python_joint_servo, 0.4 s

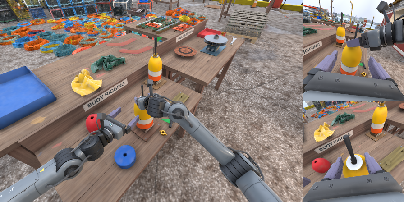R joints 48 21 -37 90 -32 -62 -113, 728 -116 956, 84 9 -53, 11 -99 0, 66. L joints 69 38 -89 100 4 -17 -106, 638 -22 957, 69 -71 -17, -72 -70 0, 94. Torso joints 311. Base. Head -16 46. Camera 237 -22 1446, 67 -19 -72, -28 -96 0
right.servo_j([0.836, 0.370, -0.645, 1.574, -0.558, -1.079, -1.974])
right.gripper.move(0.066)
left.servo_j([1.210, 0.661, -1.559, 1.746, 0.073, -0.297, -1.848])
left.gripper.move(0.094)
torso.move(0.311)
base.move(0.000, 0.000, 0.000)
head.move(-0.281, 0.801)

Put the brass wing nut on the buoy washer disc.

right.servo_j([0.775, 0.379, -0.575, 1.698, -0.654, -1.151, -1.922])
head.move(-0.281, 0.803)
